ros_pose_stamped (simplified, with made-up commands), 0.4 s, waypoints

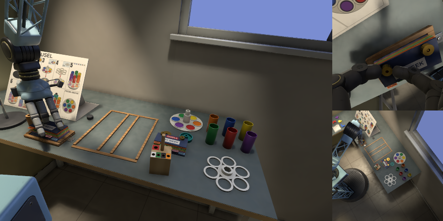R 645 232 852, -5 -6 -100, -71 -70 8, 18, tips 0 -23 158, 30 122 159, 0 18 160, -30 119 162. Camera 55 -239 1268, 88 -4 -48, 1 -100 9
pose: {position: {x: 0.6447, y: 0.2323, z: 0.8519}, orientation: {x: 0.922, y: -0.385, z: -0.013, w: 0.038}}
gripper: {position: 0.0176}
thumb: {thumb_x: 0.0000, thumb_y: -0.0225, thumb_z: 0.1580}
index: {index_x: 0.0303, index_y: 0.1224, index_z: 0.1591}
middle: {middle_x: 0.0000, middle_y: 0.0184, middle_z: 0.1604}
ring: {ring_x: -0.0303, ring_y: 0.1191, ring_z: 0.1620}

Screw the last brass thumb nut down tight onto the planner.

pose: {position: {x: 0.6442, y: 0.2342, z: 0.8515}, orientation: {x: 0.766, y: -0.641, z: -0.025, w: 0.030}}
gripper: {position: 0.0023}
thumb: {thumb_x: 0.0000, thumb_y: -0.0196, thumb_z: 0.1573}
index: {index_x: 0.0303, index_y: 0.1174, index_z: 0.1631}
middle: {middle_x: 0.0000, middle_y: 0.0160, middle_z: 0.1588}
ring: {ring_x: -0.0303, ring_y: 0.1164, ring_z: 0.1637}
